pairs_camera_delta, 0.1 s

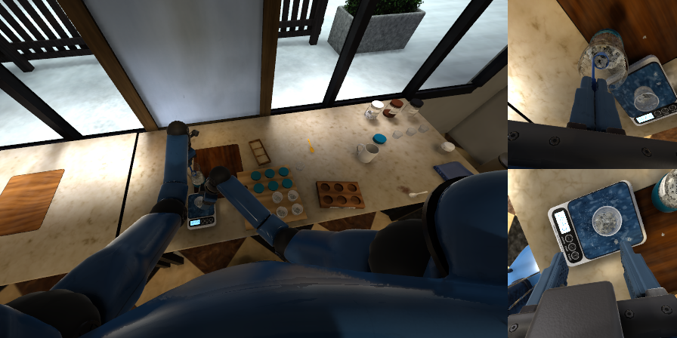R -214 135 820, -42 49 76, -1 -84 54, 66. L -315 -29 881, -14 51 85, 79 58 -22, 6. Base. Head -10 57. Camera 922, 0 -54 -84

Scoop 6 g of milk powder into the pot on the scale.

R: position x=+0 y=+0 z=+0 | L: position x=+4 y=+19 z=+29 rotation rx=-1.5 ry=-3.1 rz=+2.0 grip=-6 | base forward=+0 left=+0 turn_left=+0.0 | head pan=+0.0 tilt=-0.1
